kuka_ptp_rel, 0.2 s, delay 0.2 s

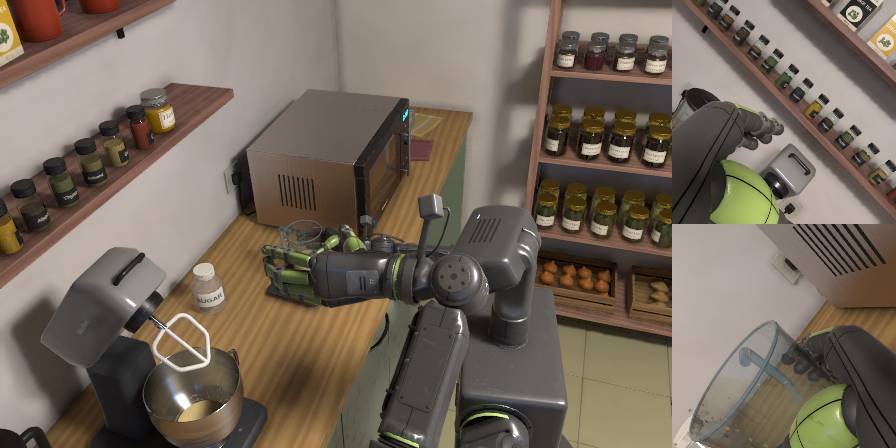R joints -15 61 14 98 2 -14 146, 534 -523 138, 89 44 -11, 44 -90 -1, 91, tips 15 -8 124, 21 98 125, 4 97 126, -13 96 122, -28 95 107. L joints 141 47 -53 111 -101 98 -44, 319 143 659, 65 -74 -17, -75 -65 -6, 96, tips 15 12 123, 21 -106 124, 4 -106 125, -13 -107 122, -28 -104 102. Torso joints 442. Camera 118 803 1165, 19 -80 -57, -98 -19 -6

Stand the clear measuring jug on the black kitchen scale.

R: PTP_REL {A1 1.38, A2 -2.54, A3 -0.96, A4 -2.82, A5 -0.96, A6 2.23, A7 -1.32}
R: GRIP(75.9)
L: PTP_REL {A1 -0.01, A2 0.05, A3 0.02, A4 0.01, A5 0.02, A6 0.00, A7 -0.02}
